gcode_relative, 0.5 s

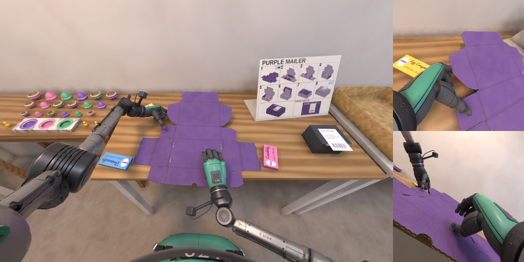R 425 -14 30, 79 17 -58, 57 13 81, 27, tips 15 27 124, 21 69 125, 4 69 125, -12 70 122, -28 72 109. L 645 184 25, -18 -69 -70, -98 8 17, 72, tips 15 12 123, 14 -106 123, 6 -43 74, -10 -40 66, -21 -39 60. Base. Head 3 43. Camera 120 4 550, 66 4 -75, 5 -100 0

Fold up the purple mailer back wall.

T1 G91 G1 X0.0 Y0.0 Z0.0 A0.0 B0.0 C0.0 S46.0
T1 M100 (thumb) 0.5 -3.8 0.1
T2 G91 G1 X-14.0 Y2.8 Z70.0 A-2.0 B-1.3 C-5.1 S71.9
T2 M100 (index) 0.6 0.9 0.9
